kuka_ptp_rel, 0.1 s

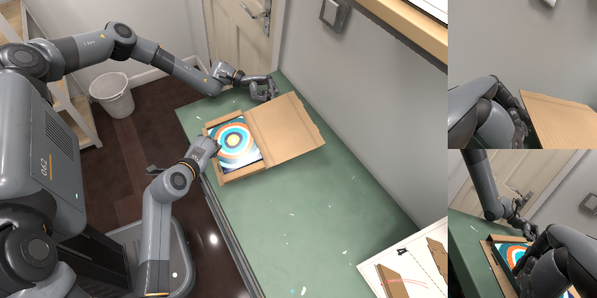R joints 15 43 -61 129 -13 -42 52, 443 40 52, 36 31 -88, 67 57 47, 0, tips 24 43 81, 23 47 124, 6 44 75, -13 40 67. L joints 55 51 -90 66 55 34 83, 717 153 41, 16 -89 -42, -94 -1 -34, 0, tips 23 -44 81, 24 -48 124, 6 -44 75, -13 -40 67. Torso joints 654. Base. Camera 368 -411 756, 14 53 -84, 93 -36 -6

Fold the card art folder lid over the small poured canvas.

R: PTP_REL {A1 -0.15, A2 -0.15, A3 -0.07, A4 -0.11, A5 -0.28, A6 0.06, A7 0.02}
R: GRIP(0.3)
L: PTP_REL {A1 -0.09, A2 0.21, A3 0.15, A4 0.35, A5 0.04, A6 -0.11, A7 -0.20}
